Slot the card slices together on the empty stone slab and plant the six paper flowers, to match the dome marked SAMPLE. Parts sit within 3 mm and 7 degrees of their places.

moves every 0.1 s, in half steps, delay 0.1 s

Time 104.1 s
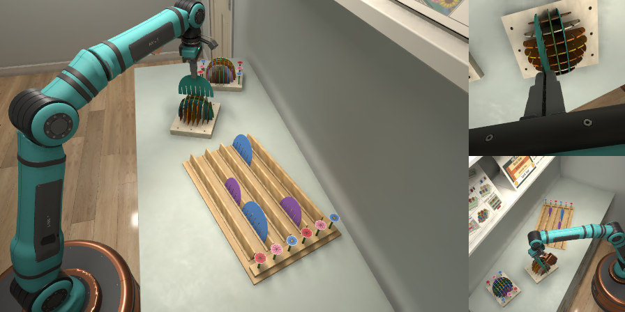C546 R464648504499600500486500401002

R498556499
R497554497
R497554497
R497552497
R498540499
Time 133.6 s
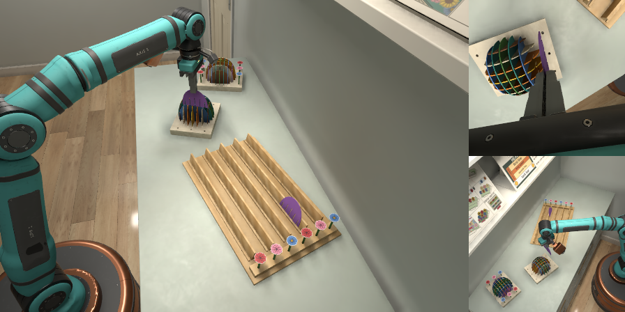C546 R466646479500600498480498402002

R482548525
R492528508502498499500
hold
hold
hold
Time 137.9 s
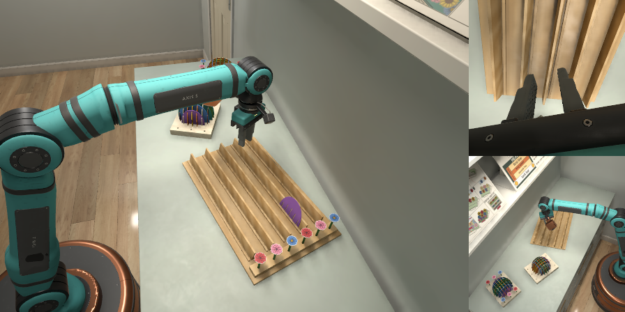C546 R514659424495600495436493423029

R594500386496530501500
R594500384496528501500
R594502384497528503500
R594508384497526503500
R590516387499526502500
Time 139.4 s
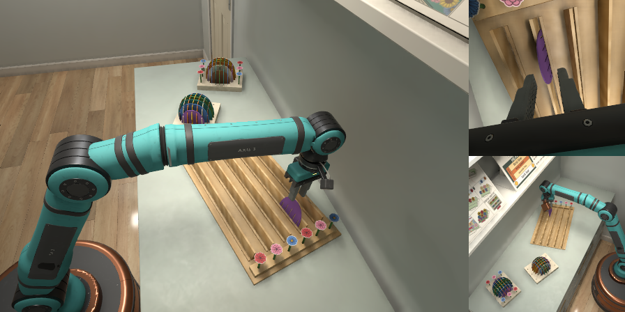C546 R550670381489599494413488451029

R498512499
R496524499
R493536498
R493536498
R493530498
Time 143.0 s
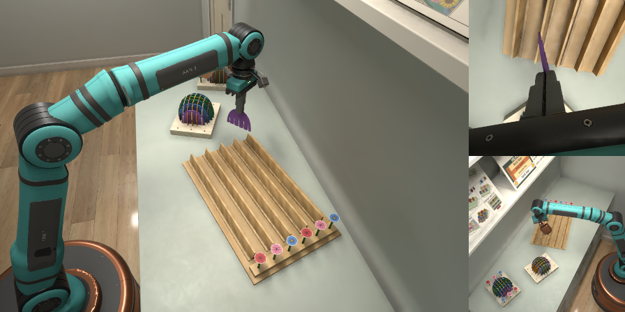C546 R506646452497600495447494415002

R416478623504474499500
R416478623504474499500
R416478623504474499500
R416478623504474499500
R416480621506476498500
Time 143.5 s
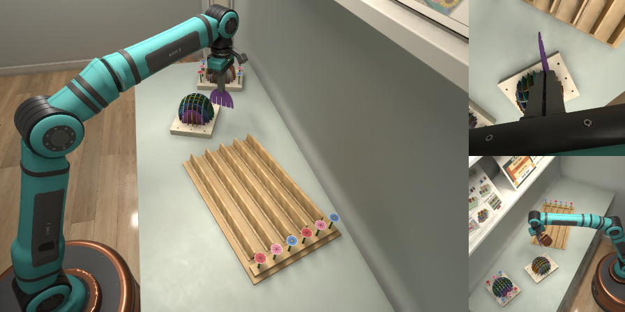C546 R490642477499600497463496407002

R416486623506476498500
R416494623504476501500
R418510623504476501500
R421528616504478501500
R436556593504484499500
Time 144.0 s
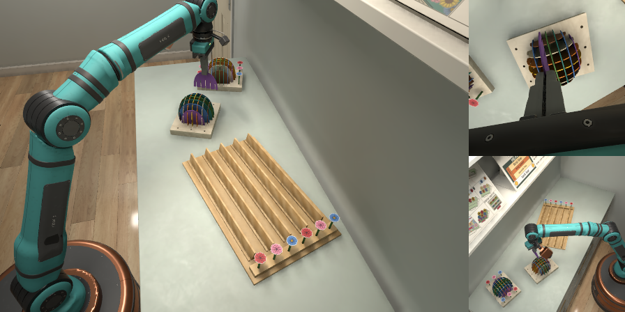C546 R474641502500600499479499402002

R451572567502490499500
R472570534
R485556514
R494530502
hold
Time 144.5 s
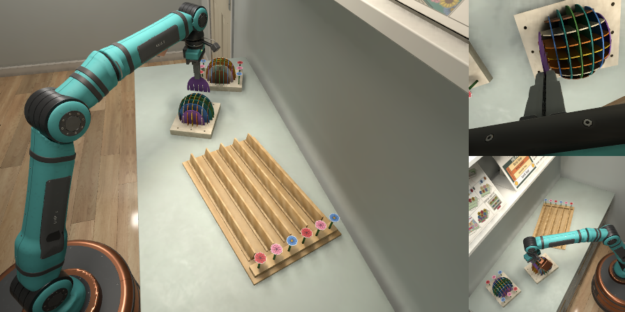C546 R466654514500600500485500401002

hold
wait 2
R498506499
R498516499500498500500
R498532499
R498544499
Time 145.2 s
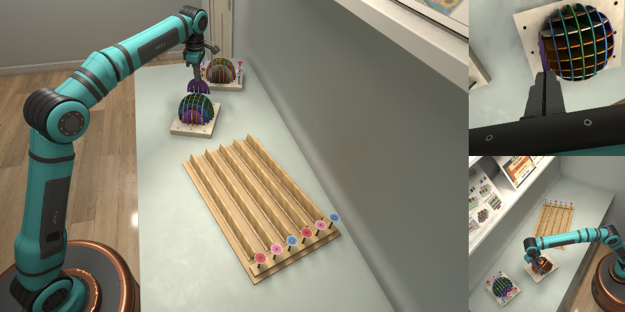C546 R466656514500600500485500401002

R497552497
R497552497
R497542497
R498526499
hold
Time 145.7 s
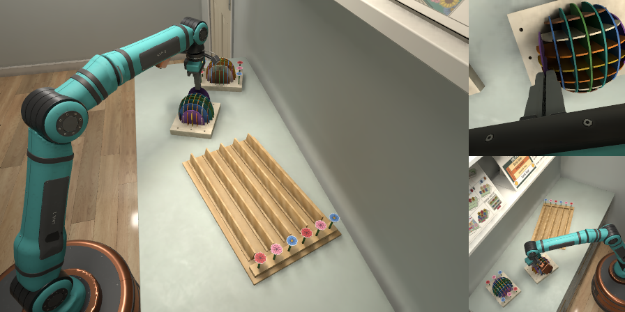C546 R466666514500600500486500401002

R499502498
hold
hold
hold
hold
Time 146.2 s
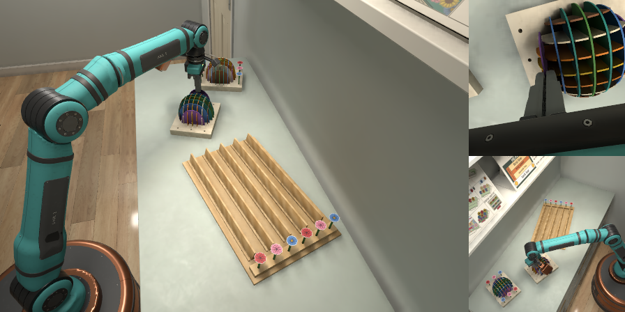C546 R466668514500600500486500401002

R497496497500500500510
R497496497500500500507
hold
R498496499
hold
hold
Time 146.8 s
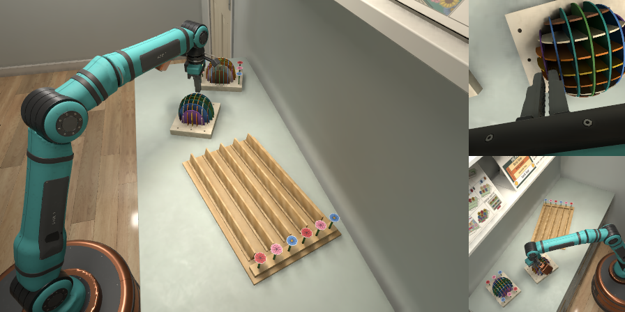C546 R466668514500600500486500401007

R499480496
R501462487
R509438464
R518424435502502499500
R528428402
R536442377500502500533
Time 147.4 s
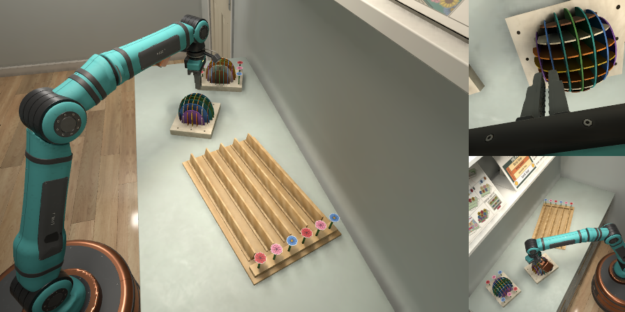C546 R467661510500600500486500401007

R541464363500502500500
R543480356500504500500
R543492354
R544498354499504498500
R544502354
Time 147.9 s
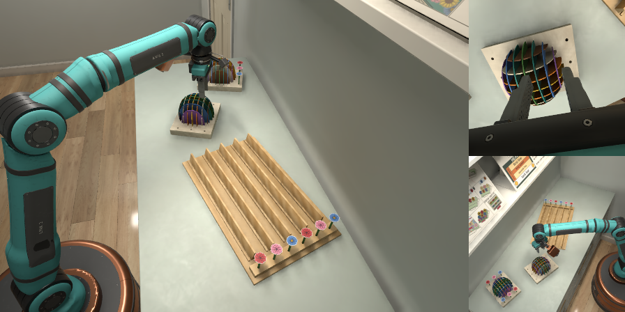C546 R475653484500600501484501401040

R544504354498504499500
R542502353
R542502353498504501500
R542504353
R543504354500504500500
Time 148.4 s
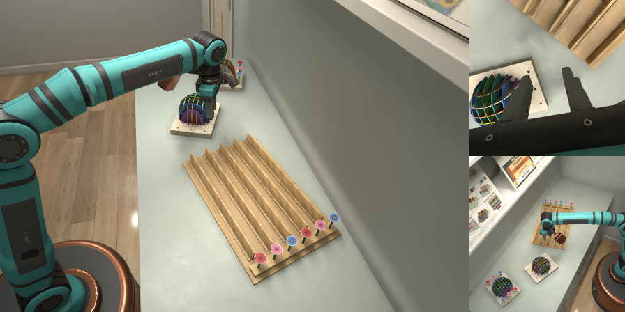C546 R484654455500600500482500402040

R544504354
R544504354499504498500
R544504352498504499500
R544504352
R544504352498504501500
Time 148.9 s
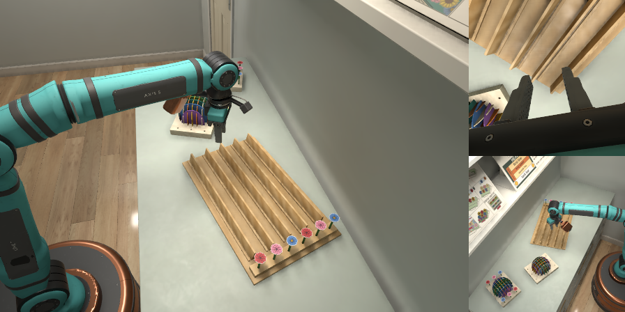C546 R494656426500600501480501402040

R544504354
R544504354498504501500
R544504354498504499500
R544504352498504499500
R544504352
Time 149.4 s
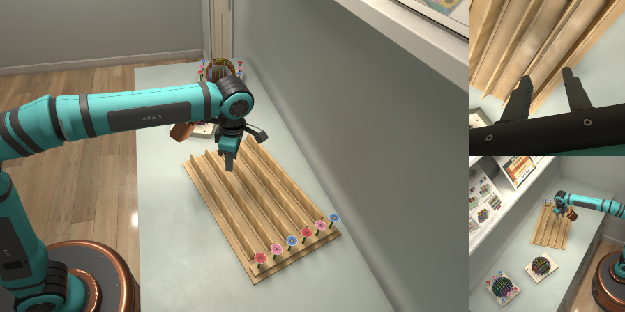C546 R503657397500600501477501403040

R544504352499504498500
R544504354
R544504354498504501500
R544506354498504501500
R544512354
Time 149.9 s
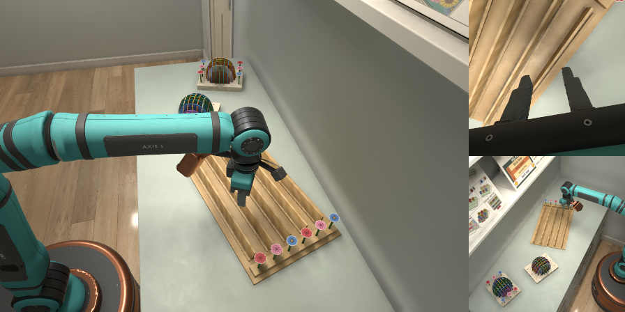C546 R511659368500600501475501403040

R544520358
R539536374498502499500
R533550396
R521552430498502499500
R513546462
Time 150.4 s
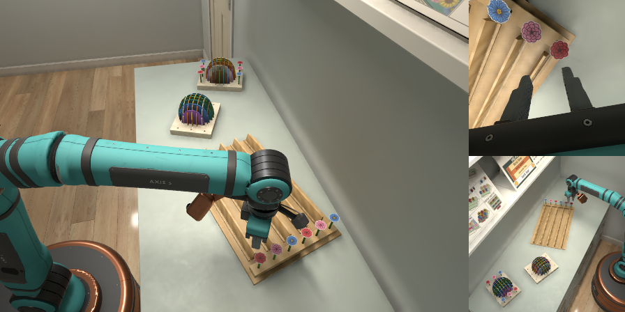C546 R520664341500600501474501403040

R504528484
hold
R498502501
hold
hold
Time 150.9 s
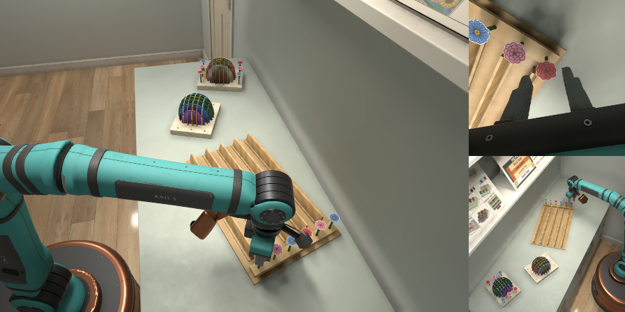C546 R521670336500600500473500404040

hold
hold
R499498502
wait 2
R497518503
R497536503
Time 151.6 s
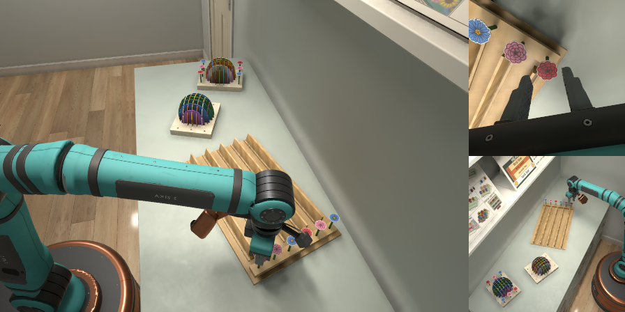C546 R522670336500600500473500404040

R497546503
R498542501
R498528501
R498516501
R498506501
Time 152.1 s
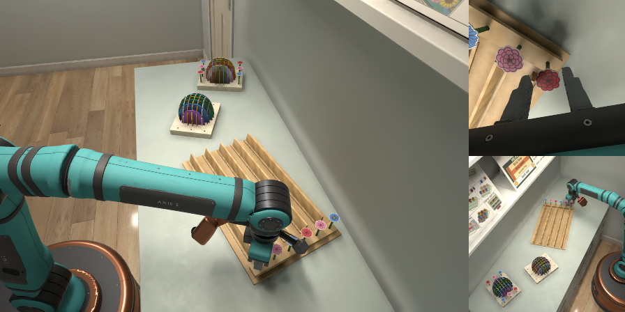C546 R521678336500600500473500404040

hold
hold
R498498501500500500497
R498498501500500500496
hold
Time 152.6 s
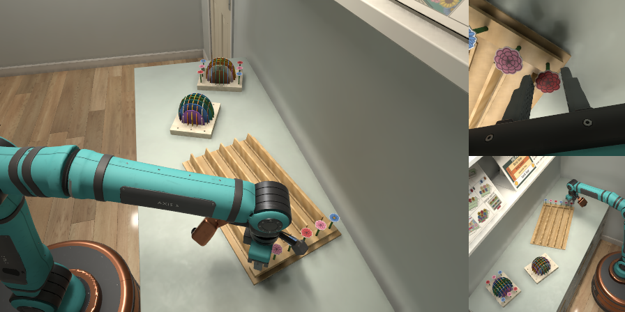C546 R521679336500600500473500404036

R498498501500500500497
hold
R498496501500500500497
hold
R498496501500500500497
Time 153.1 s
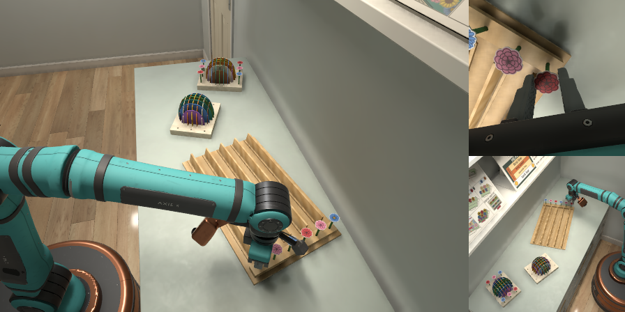C546 R521679336500600500473500404030

hold
hold
R498498501500500500496
R498498501500500500509
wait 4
R498482501
R498464501
R496430507500502500500
R492404519500504500500
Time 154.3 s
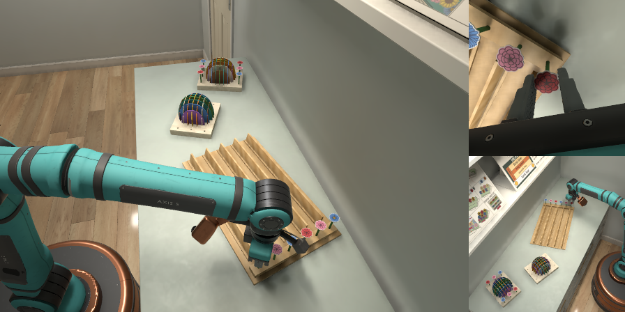C546 R521676336500600500473500404029

R482396548500508500500
R471406578500510500500
R460430608500514500500
R454452626500516500500
R452472634502516499500
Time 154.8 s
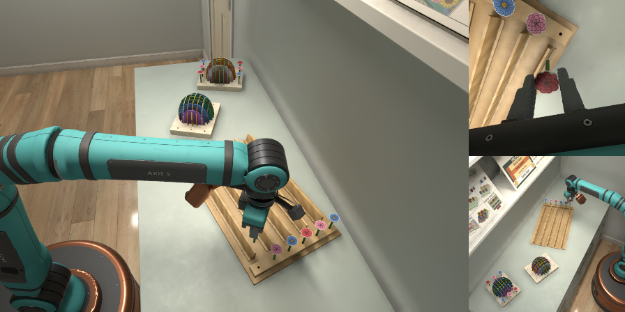C546 R517659349500600499467499406029

R451484637502516499500
R451494637502518499500
R452500639502518499500
R450502639502520499500
R450504639502518499500
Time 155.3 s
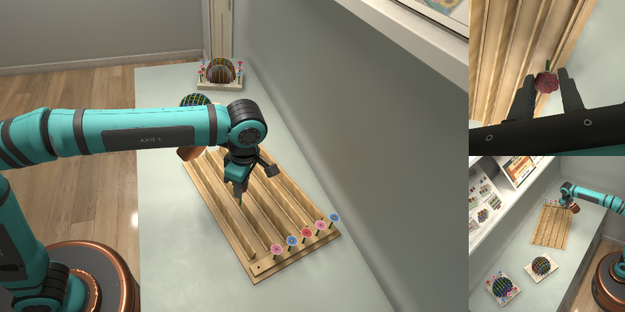C546 R508656376500600499455499411029

R451504637502520501500
R451504637502518501500
R451504637502520501500
R452504639502518499500
R452504639502520499500
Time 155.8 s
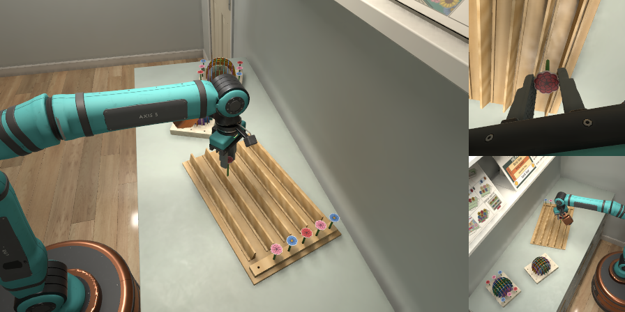C546 R498657404500600499443499418029

R452504639502520499500
R451504637502520499500
R451502637502518499500
R451502637502518501500
R451504637502518501500
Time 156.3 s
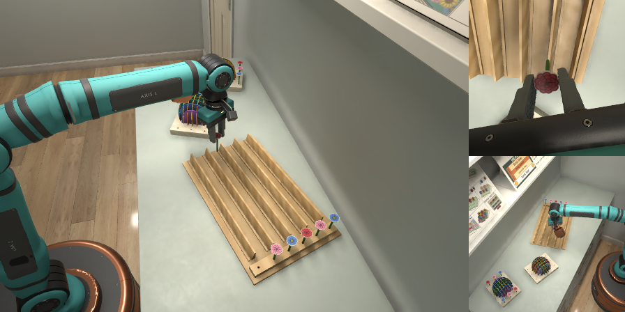C546 R489658432501600499433500426029

R451504637502518501500
R449506637502518499500
R451510637502516499500
R452520632502516499500
R458536616502514501500
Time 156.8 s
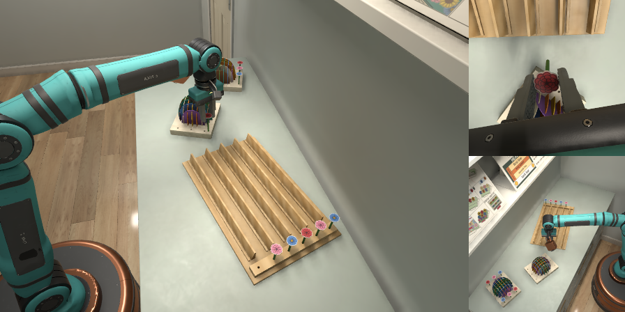C546 R479660459500600499424500435029

R465550594502512501500
R477552562
R488544532
R495526512
hold
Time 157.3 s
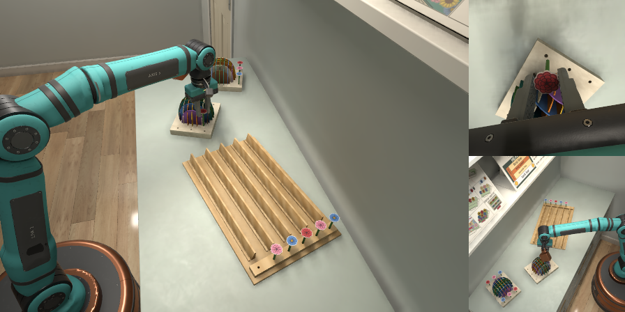C546 R474669475500600500420500440029

hold
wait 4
R499496496
hold
hold
R499508496
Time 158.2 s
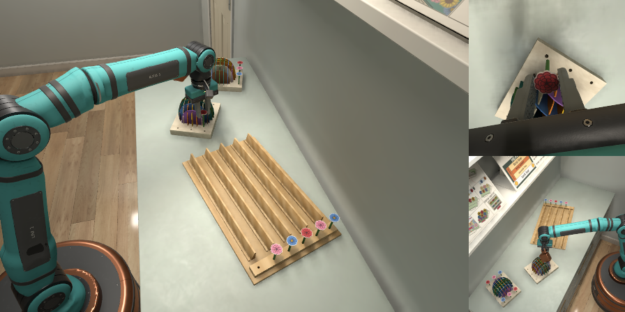C546 R474670475500600500420500440029

R501518498499500498500
R501524498
R502522499
R499516498
R498514499
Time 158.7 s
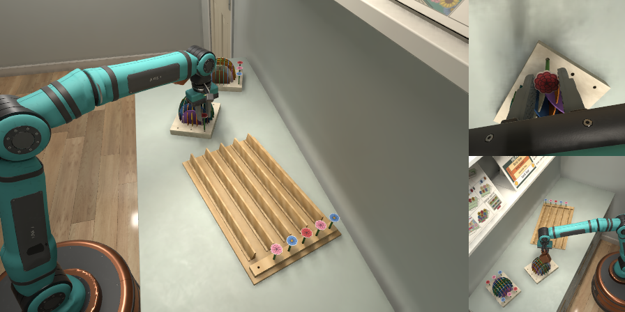C546 R475674475500600500420500440029

R498514499
R498516499
R499520498
R499520498
R499514498
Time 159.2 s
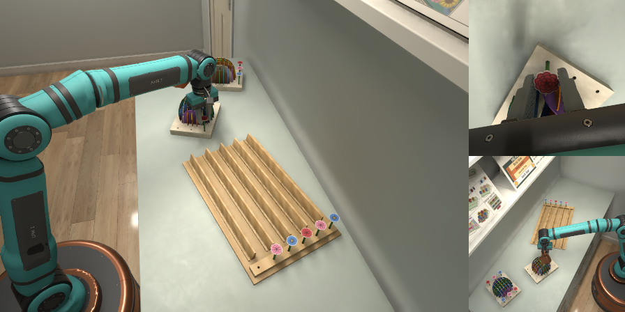C546 R475678475500600500420500440029

hold
hold
hold
R498498499500500500510
R498498499500500500508
hold
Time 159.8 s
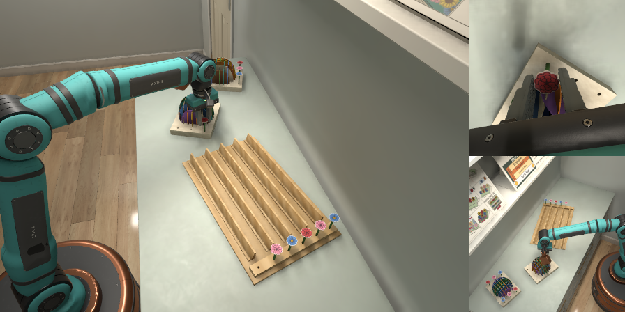C546 R475679475500600500420500440040

hold
hold
hold
hold
hold
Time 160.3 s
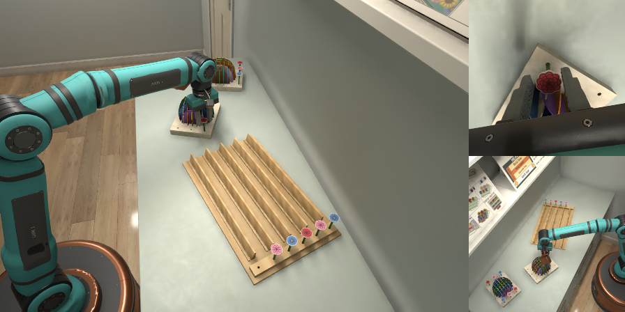C546 R475679475500600500420500440037

R499482496
R499462496
R498428494
R501400487
R513390463500502500500
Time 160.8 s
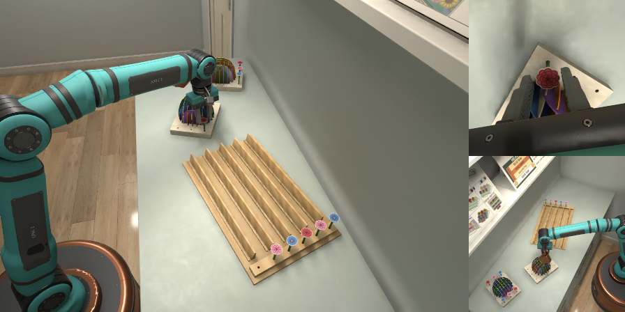C546 R475675475500600500420500440037

R526394433
R541418403
R548442382500502500503
R553468370500504500500
R556484365
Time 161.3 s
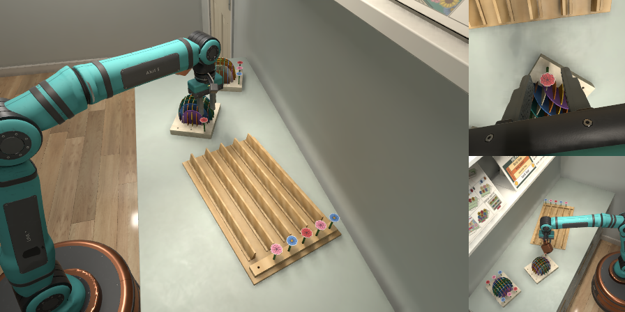C546 R480656462500600500420500441040

R558494365498504501500
R558500365498504501500
R558504365
R555504364499504498500
R555504364499504498500
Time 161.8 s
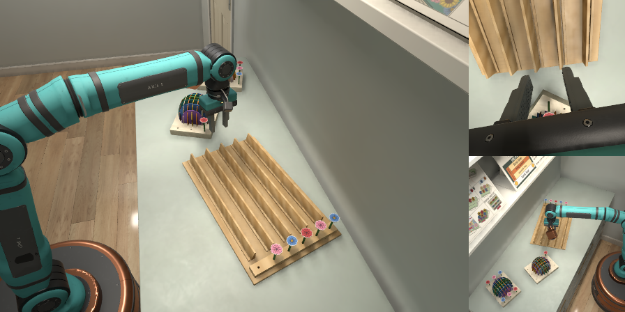C546 R492655436499600500418500443040

R557506363499506498500
R557506363
R557506363498504499500
R555506364498504501500
R557506363498504501500
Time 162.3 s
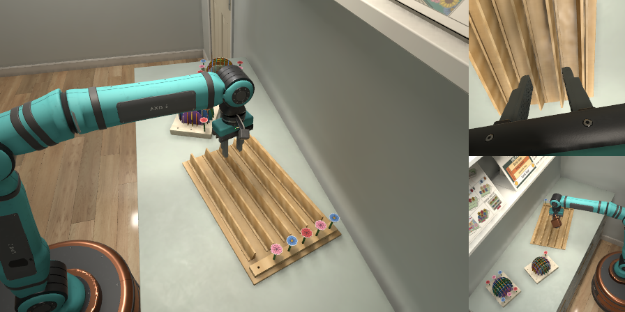C546 R503657409500600501416500445040

R557506363498506501500
R557506363
R557506363498504499500
R558506365499504498500
R558506365
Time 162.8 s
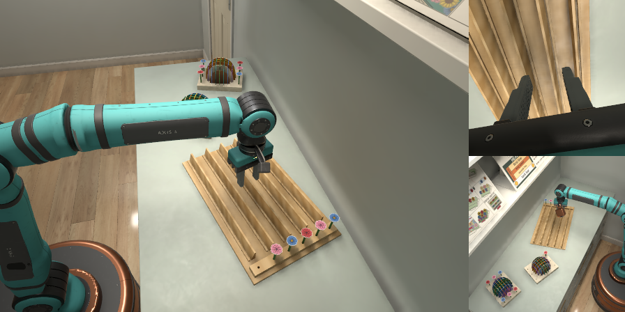C546 R515658382500600500415500448040

R558508365500504500500
R556514365498504501500
R555522370
R549538386498504499500
R538550407
